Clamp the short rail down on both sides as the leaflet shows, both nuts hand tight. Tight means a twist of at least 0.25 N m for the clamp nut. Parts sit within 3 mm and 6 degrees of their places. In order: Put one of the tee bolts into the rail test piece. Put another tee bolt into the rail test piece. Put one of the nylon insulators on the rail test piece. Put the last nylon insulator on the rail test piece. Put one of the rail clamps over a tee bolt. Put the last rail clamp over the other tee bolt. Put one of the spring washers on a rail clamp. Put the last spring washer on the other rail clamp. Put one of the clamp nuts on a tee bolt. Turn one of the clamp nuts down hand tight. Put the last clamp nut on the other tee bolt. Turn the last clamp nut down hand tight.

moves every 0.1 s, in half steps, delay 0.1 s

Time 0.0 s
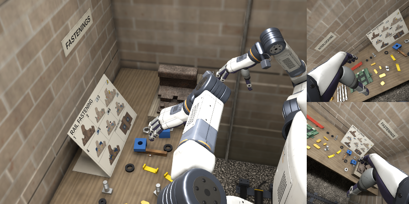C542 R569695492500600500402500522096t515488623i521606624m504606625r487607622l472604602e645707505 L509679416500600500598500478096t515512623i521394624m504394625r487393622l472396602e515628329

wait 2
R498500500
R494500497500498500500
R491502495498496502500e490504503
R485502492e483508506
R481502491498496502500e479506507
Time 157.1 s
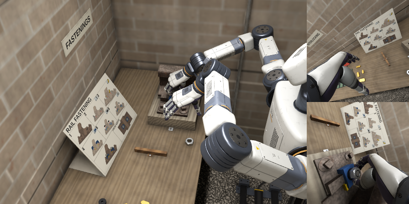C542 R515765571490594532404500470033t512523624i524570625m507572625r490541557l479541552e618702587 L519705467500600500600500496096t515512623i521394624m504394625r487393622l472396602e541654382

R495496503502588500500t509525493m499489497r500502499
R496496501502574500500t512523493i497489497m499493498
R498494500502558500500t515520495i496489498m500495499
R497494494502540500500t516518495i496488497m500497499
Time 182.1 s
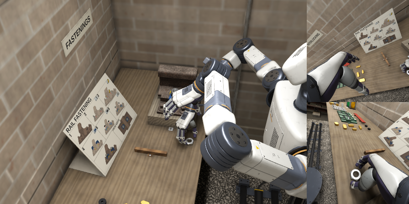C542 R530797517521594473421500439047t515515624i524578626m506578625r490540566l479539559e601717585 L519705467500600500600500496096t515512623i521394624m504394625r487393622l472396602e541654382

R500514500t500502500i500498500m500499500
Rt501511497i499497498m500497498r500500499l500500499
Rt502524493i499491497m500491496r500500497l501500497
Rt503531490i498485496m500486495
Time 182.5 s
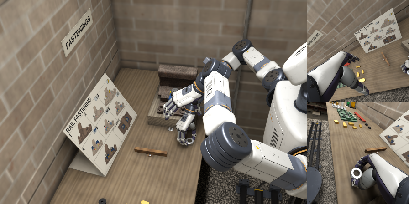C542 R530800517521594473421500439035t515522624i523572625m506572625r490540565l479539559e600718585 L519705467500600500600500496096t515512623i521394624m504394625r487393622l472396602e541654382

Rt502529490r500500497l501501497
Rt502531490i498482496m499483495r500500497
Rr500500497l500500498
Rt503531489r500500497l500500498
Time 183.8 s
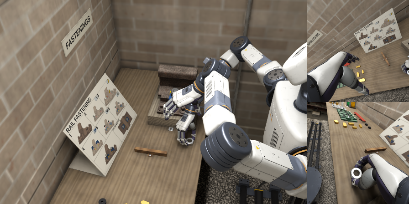C542 R530800517521594473421500439033t515523624i524571625m506571625r490542556l478541551e596714585 L519705467500600500600500496096t515512623i521394624m504394625r487393622l472396602e541654382

Re486484498
Rt503528491m500486495r500501499e486482498
Re488484498
hold
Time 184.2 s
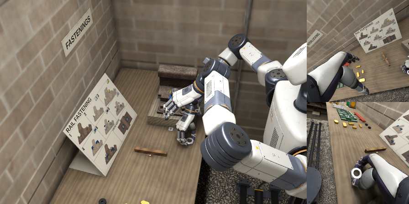C542 R530800517521594473421500439033t515523624i524571625m506571625r490542556l478541551e594710584 L519705467500600500600500496096t515512623i521394624m504394625r487393622l472396602e541654382

hold
hold
R500478500
R500454502
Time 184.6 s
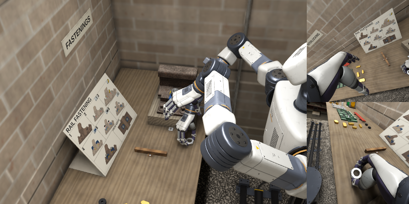C542 R530800517521594473421500439033t515523624i524571625m507571625r490543556l478541551e593709584 L519705467500600500600500496096t515512623i521394624m504394625r487393622l472396602e541654382

R499420508498502500500
R500396516
R498382528500504500500
R497384538500508500500
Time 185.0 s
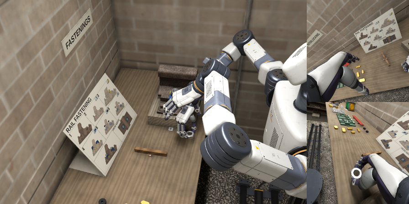C542 R530785519520594472420500440033t515523624i524571625m507571625r490543556l478541551e601706586 L519705467500600500600500496096t515512623i521394624m504394625r487393622l472396602e541654382

R495390552500510500500
R495394564500512500500
R493402576500514498500
R494414586500514498500
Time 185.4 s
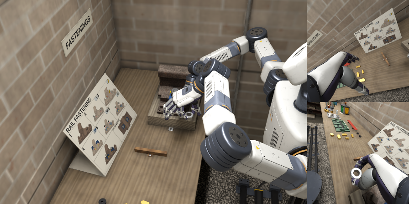C542 R529762529518594471416499446033t515523624i524571625m507571625r490543556l478541551e614704587 L519705467500600500600500496096t515512623i521394624m504394625r487393622l472396602e541654382

R493424594500516500500
R492432602500518500500e527512498 Le500500502
R491440608500520500500
R490448612500520500500
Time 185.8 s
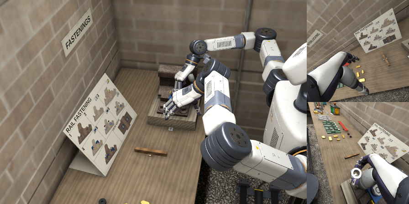C542 R528747545515594470411500454033t515523624i524571625m507571625r490543556l478541551e622705587 L519705467500600500600500496096t515512623i521394624m504394625r487393622l472396602e541654382

R492458616500520498500
R490464616500522500500
R490470618502522500500
R491478620502522500500
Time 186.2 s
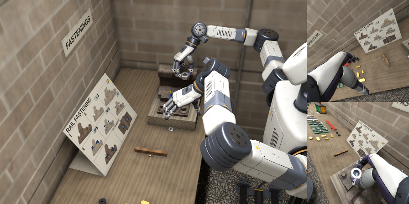C542 R526736572510594467405499470033t515523624i524571625m507571625r490543556l478541551e623706587 L519705467500600500600500496096t515512623i521394624m504394625r487393622l472396602e541654382

R491492620500522498500
R492508618500522500500
R492528604502518500500
R492546588502516500500
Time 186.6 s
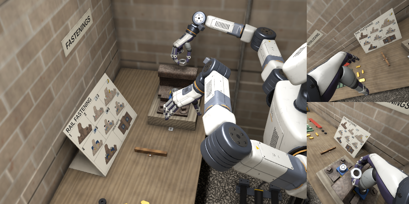C542 R525734596505594465401500485033t515523624i524571625m507571625r490543556l478541551e619704587 L519705467500600500600500496096t515512623i521394624m504394625r487393622l472396602e541654382

R493564566502512498500
R495576548502510500500
R498574528
R500562514
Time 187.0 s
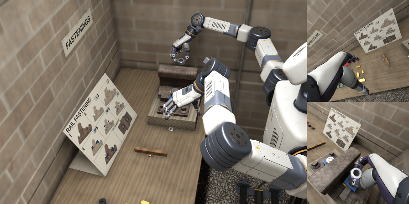C542 R523746611502594466400500494033t515523624i524571625m507571625r490543556l478541551e614703587 L519705467500600500600500496096t515512623i521394624m504394625r487393622l472396602e541654382

R499542506
R500526502
R500514500t504529491
R502508498
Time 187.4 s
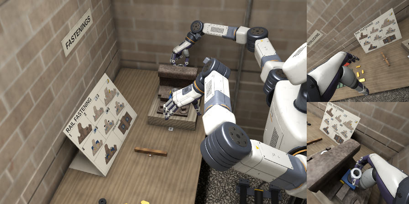C542 R523756614501594466400500495033t515523624i524571625m507571625r490543556l478541551e613704587 L519705467500600500600500496096t515512623i521394624m504394625r487393622l472396602e541654382

R500504500
R500500500500502500500
hold
hold
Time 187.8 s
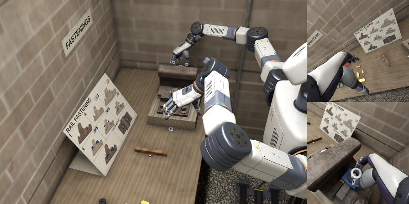C542 R523757614501594466400500496033t516523624i524571625m507571625r490543556l478541551e613704587 L519705467500600500600500496096t515512623i521394624m504394625r487393622l472396602e541654382

R500510498500500498500
R501520496
R499522496
R498516498500502500500
